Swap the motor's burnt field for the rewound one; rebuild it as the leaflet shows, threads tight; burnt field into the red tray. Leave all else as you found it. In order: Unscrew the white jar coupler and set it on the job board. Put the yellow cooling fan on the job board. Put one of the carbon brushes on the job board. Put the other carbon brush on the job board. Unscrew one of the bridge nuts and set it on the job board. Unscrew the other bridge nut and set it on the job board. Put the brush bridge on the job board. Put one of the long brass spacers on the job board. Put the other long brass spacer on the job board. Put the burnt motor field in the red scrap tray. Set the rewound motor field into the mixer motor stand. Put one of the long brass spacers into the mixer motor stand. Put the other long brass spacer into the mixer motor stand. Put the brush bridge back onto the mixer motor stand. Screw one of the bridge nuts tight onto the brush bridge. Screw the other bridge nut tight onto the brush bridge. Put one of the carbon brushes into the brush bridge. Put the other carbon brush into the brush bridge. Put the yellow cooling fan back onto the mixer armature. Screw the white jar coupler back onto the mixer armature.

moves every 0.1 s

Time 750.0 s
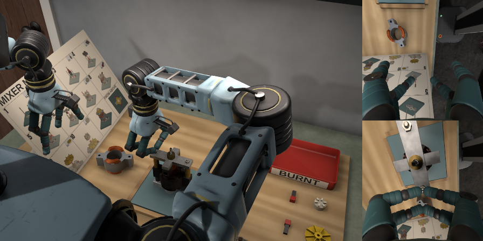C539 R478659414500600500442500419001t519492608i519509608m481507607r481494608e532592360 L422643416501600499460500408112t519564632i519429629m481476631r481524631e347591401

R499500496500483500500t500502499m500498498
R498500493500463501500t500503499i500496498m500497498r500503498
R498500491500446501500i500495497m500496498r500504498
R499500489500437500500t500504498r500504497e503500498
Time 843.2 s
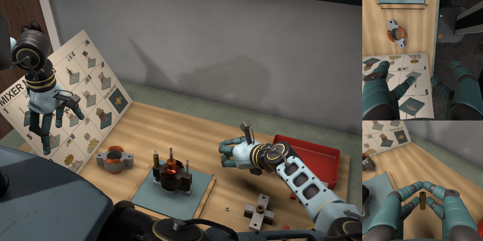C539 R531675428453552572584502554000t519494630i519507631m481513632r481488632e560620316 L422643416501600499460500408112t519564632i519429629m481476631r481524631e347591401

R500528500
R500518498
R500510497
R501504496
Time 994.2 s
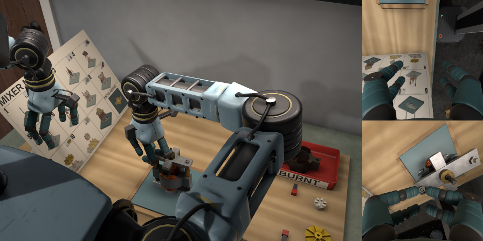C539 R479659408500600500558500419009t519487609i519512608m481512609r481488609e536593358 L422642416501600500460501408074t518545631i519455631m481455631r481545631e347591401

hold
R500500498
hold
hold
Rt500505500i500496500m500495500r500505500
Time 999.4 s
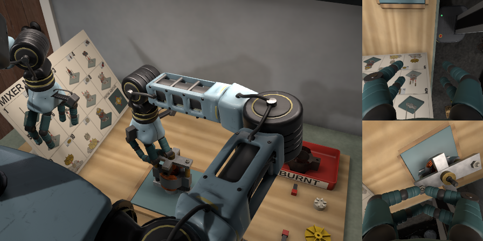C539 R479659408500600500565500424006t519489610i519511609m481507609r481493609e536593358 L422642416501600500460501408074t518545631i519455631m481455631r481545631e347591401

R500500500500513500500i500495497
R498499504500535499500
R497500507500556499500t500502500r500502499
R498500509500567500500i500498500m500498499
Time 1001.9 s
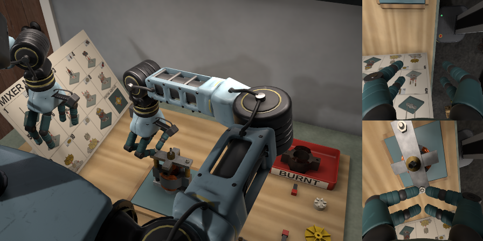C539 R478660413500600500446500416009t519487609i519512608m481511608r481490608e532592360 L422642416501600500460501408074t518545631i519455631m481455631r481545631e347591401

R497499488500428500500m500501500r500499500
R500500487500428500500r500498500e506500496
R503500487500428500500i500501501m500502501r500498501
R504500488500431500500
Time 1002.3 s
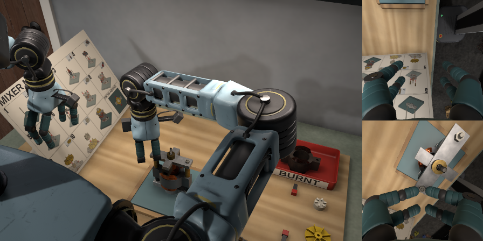C539 R478659410500600500527500404010t519487609i519512608m481512608r481488608e534593359 L422642416501600500460501408074t518545631i519455631m481455631r481545631e347591401

R504500491500451500500r500499501
R503500495500474500500
R501499497500490500500
hold
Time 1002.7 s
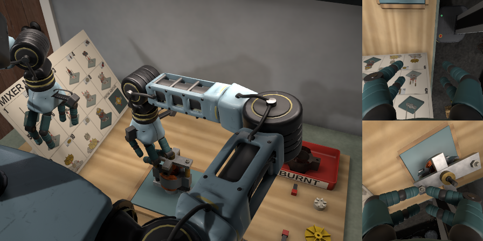C539 R479660408500600500565500424010t519487609i519513609m481513609r481487609e536593358 L422642416501600500460501408074t518545631i519455631m481455631r481545631e347591401

R500499499
hold
hold
Rt500505500i500495500m500495500r500505500
hold
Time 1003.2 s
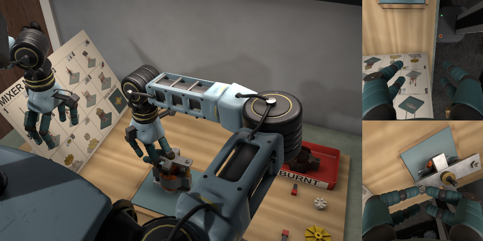C539 R479659408500600500565500424006t519489609i519511609m481511609r481489609e536593358 L422642416501600500460501408074t518545631i519455631m481455631r481545631e347591401

Ri500495500m500495500r500505500
Rt500499500i500500499m500495500r500505500
Rt500501500i500499499m500499500r500501500
Rt500503498i500495496m500497497r500503497
R499500501500513500500i500495497
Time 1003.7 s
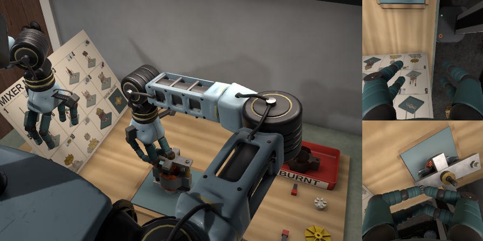C539 R479659408500600500565500424003t519491609i519509609m481507609r481493609e536593358 L422642416501600500460501408074t518545631i519455631m481455631r481545631e347591401

R498500504500535500500
R497501507500555500500i500497499
R498501509501567500500t500503499i500496499m500497498r500503498
R500501510501571500500i500495498
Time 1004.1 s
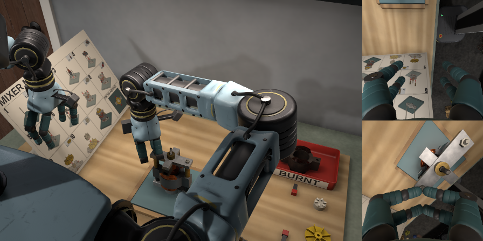C539 R478659410501600500519500402001t519491608i519508608m481507608r481494608e534593359 L422642416501600500460501408074t518545631i519455631m481455631r481545631e347591401

R502501510501572500500t500504498m500496497r500504497e493496504
R505501510500573501500i500494497m500495497r500505497
R507501509500573501500
R509501507500573500500t500505497i500493496m500494496r500506496
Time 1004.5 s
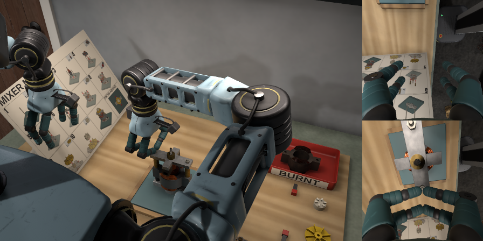C539 R478659414500600500439500421001t519491608i519508608m481506607r481494607e532592360 L422642416501600500460501408074t518545631i519455631m481455631r481545631e347591401

R510501505501572500500
R509501503501560500500t500506496i500492495m500493495r500507495
R506501500501538500500
Rt500507495i500491494m500492494r500508494
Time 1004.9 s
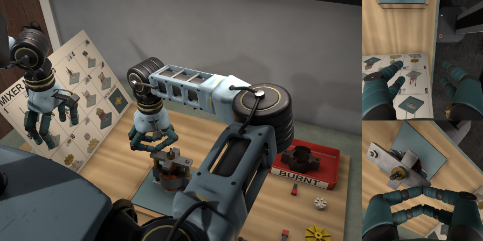C539 R481659416500600500402500479000t519491608i519508608m481506607r481495607e532591360 L422642416501600500460501408074t518545631i519455631m481455631r481545631e347591401

hold
R501501498
hold
Rt500506496i500492495m500494495r500506495
R500501498500499500500t500502499i500497499m500498499r500502499
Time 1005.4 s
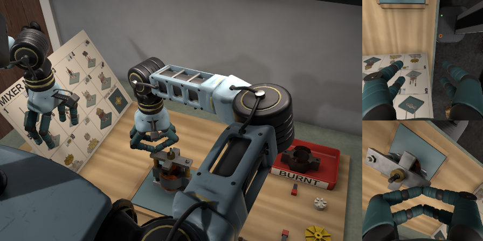C539 R481659416500600500401500484000t519491608i519508608m481506607r481495607e532591360 L422642416501600500460501408074t518545631i519455631m481455631r481545631e347591401

R500501498500495500500t500499500i500501500m500501500r500499500
R497501497500476500500t500496500i500504500m500503500r500497500
R494501495500454500500m500504499r500496499
R492501493500437500500
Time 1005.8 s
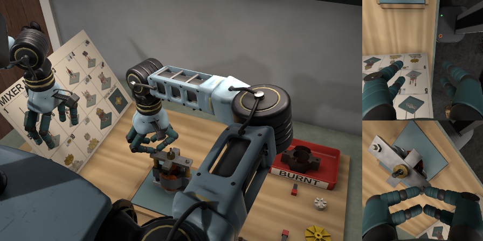C539 R480659415501600500411500454007t519488608i519511608m481509607r481491607e532591360 L422642416501600500460501408074t518545631i519455631m481455631r481545631e347591401

R492500492500430501500i500502500m500502500r500498500
R493499490500428501500t500499500
R495499488500428500500t500501500e503500498
R498500487501428500500t500500501m500502501r500498501
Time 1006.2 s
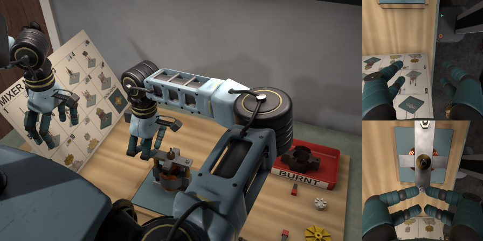C539 R478659412500600500475500403009t519488609i519512608m481510607r481490607e533593360 L422642416501600500460501408074t518545631i519455631m481455631r481545631e347591401

R500500487501428500500i500501500r500497501
R502500488500428500500t500499500i500501501m500502501
R504500489500431500500
R504500491500451500500
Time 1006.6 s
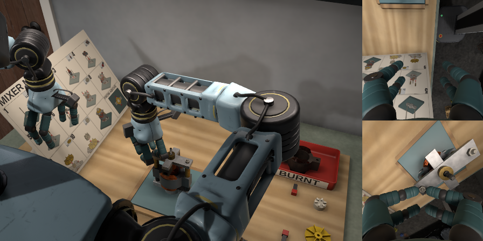C539 R478660409500600500553500415010t519487609i519513609m481512608r481488608e535593359 L422642416501600500460501408074t518545631i519455631m481455631r481545631e347591401

R503499495500474500500
R501499497500490500500m500501501r500500501
hold
hold
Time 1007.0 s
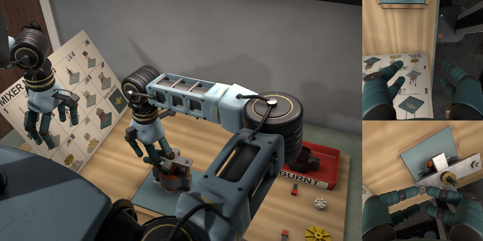C539 R479660408500600500565500424011t519487609i519513609m481513609r481487609e536593358 L422642416501600500460501408074t518545631i519455631m481455631r481545631e347591401

hold
Rt500505500i500495500m500495500r500505500
hold
Rt500505500i500495500m500495500r500505500
Rt500499500i500501500m500495500r500505500
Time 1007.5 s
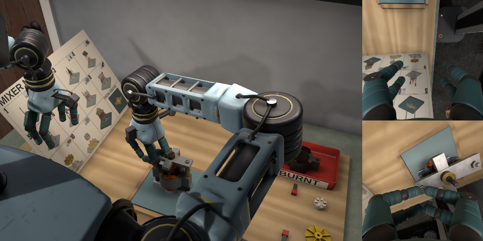C539 R479659408500600500565500424004t519490609i519510610m481509609r481492609e536593358 L422642416501600500460501408074t518545631i519455631m481455631r481545631e347591401

Rt500501499i500498498m500499499r500501499
Rt500503497i500495496m500497497r500503497
R500500501500513500500t500504498i500495497
R498500504500535500500
R497500507500556500500
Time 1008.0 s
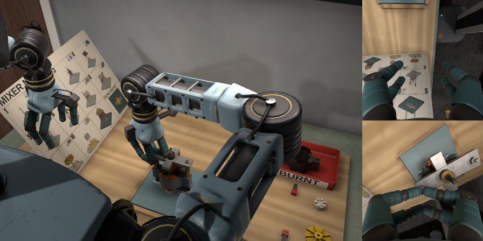C539 R478659408500600500554500416001t519491608i519508608m481507608r481494608e535593358 L422642416501600500460501408074t518545631i519455631m481455631r481545631e347591401

R498501509500567500500i500497499m500497498r500503498e492497505
R500501510500571501500t500503499i500496498e492496505
R502501510500572501500i500495498m500496498r500504498
R504501510500573500500t500504498i500494497m500495497r500505497
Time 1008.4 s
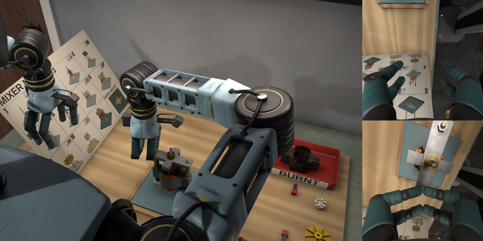C539 R478659412500600500478500403001t519492608i519508608m481506608r481494608e533592360 L422642416501600500460501408074t518545631i519455631m481455631r481545631e347591401

R507501509500573500500
R509501507500573500500t500505497i500493496m500494496r500506496
R510501505501573500500
R509501503501561500500t500506496i500492495m500493495r500507495
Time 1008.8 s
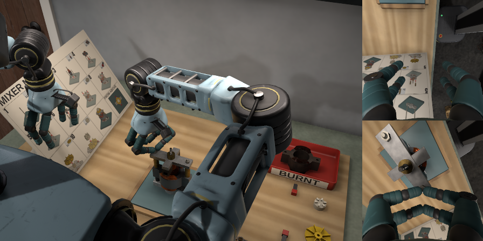C539 R480659415500600500412500452001t519492608i519508608m481506607r481495607e532591360 L422642416501600500460501408074t518545631i519455631m481455631r481545631e347591401

R506501500501538500500
R503501499i500491494m500492494r500508494
R501501499500506500500
hold
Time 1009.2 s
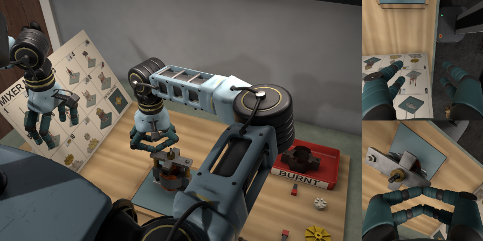C539 R481659416500600500401500483001t519492608i519508608m481506607r481495607e532591360 L422642416501600500460501408074t518545631i519455631m481455631r481545631e347591401

hold
Rt500505496i500492495m500494495r500506495
R499501498500495500500t500502499i500497499m500498499r500502499
R497501497500476500500t500499500i500501500m500501500r500499500
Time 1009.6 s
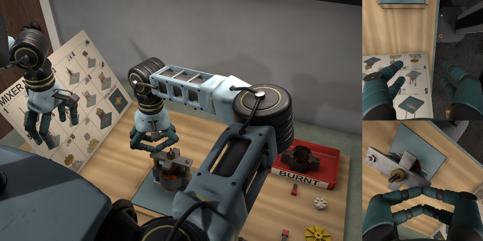C539 R481659416500600500402500481001t519492608i519508608m481506608r481494608e532591360 L422642416501600500460501408074t518545631i519455631m481455631r481545631e347591401

R493501495500454500500t500497500i500504500m500503500r500497500
R492501493500438500500t500496500m500504499r500496499
R492501491500430501500i500504500
R493500490500428501500t500497500i500502500m500502500r500498500e501500499
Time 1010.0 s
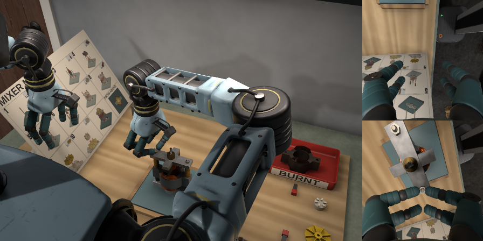C539 R479660414500600500437500422008t519488608i519512608m481510607r481491607e532592360 L422642416501600500460501408074t518545631i519455631m481455631r481545631e347591401

R495500488500428501500t500499500m500502500r500498500e503500498
R497499487501428500500m500502501r500497501
R500499487501428500500t500500501i500500501
R503499488500427500500m500502502
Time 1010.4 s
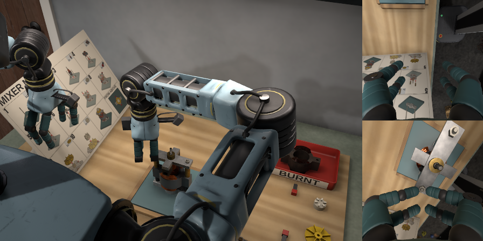C539 R478660411500600500506500400010t519487608i519513608m481511608r481488608e534592359 L422642416501600500460501408074t518545631i519455631m481455631r481545631e347591401

R504500489500431500500r500499501
R504500491500451500500m500501501
R502500495500474500500
R501499497
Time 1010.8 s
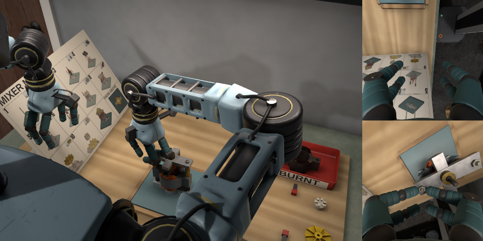C539 R479660408500600500564500423010t519487609i519513609m481513609r481487609e536593358 L422642416501600500460501408074t518545631i519455631m481455631r481545631e347591401

hold
hold
hold
Rt500505500i500495500m500495500r500505500
hold
